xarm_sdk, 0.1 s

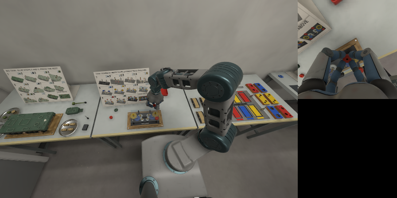R 401 89 122, 0 -1 -100, -97 -26 0, 20, tips 0 -20 157, 19 0 157, 0 19 157, -20 0 157. Base. Camera 13 158 755, 58 -4 -82, -7 -100 0
arm.set_servo_cartesian([401.4, 88.8, 121.9, -179.9, -0.5, -74.8])
arm.set_gripper_position(107)
arm.move_thumb(0.0, -20.3, 156.6)
arm.move_index(19.3, 0.0, 156.7)
arm.move_middle(0.0, 18.9, 157.0)
arm.move_ring(-19.9, 0.0, 156.6)
base.move(0.0, 0.0, 0.0)

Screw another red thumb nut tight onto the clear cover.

arm.set_servo_cartesian([388.3, 117.9, 121.8, -179.7, -0.1, -66.3])
arm.set_gripper_position(29)
arm.move_thumb(0.0, -14.3, 154.2)
arm.move_index(8.5, 0.0, 151.4)
arm.move_middle(0.0, 7.0, 151.4)
arm.move_ring(-8.8, 0.0, 151.3)
